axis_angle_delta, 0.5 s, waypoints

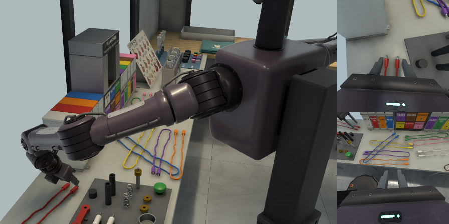R 441 -300 1025, 43 51 -75, 77 -64 0, 24. L 541 364 820, 24 -52 -82, -91 -40 0, 53. Base. Camera -462 821 1620, 66 -61 -44, -66 -75 5

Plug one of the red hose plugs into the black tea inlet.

right position: 0.0 0.0 0.0; rotation: 1.00 0.03 -0.06 0.4
left position: 0.1 0.1 -3.6; rotation: -0.57 0.70 0.43 0.5; gripper: 6.4
base: 0.0 0.0 0.0
